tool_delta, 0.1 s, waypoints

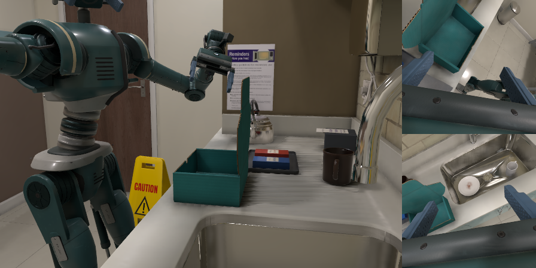R -194 -110 679, 68 65 -33, -46 3 -89, 110. L 30 63 1100, -11 66 -74, -95 -29 -11, 110. Base. Camera 336, 0 20 98, 100 0 0

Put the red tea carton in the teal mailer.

R499498504505498501460 L497493501500500500472 B500500500
